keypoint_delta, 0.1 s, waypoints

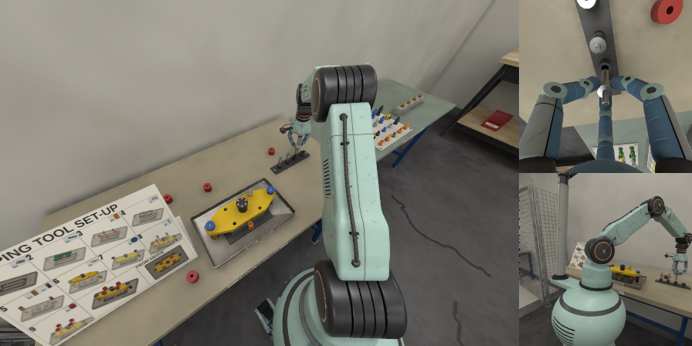R 178 592 668, 1 100 1, 12 -1 99, 16, tips 0 -16 146, 14 8 146, -14 8 146. Base. Camera 694, 0 77 64, 100 0 0

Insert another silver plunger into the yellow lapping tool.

R482465491499500513497501484t500514493i481489489m519489489 B500500500
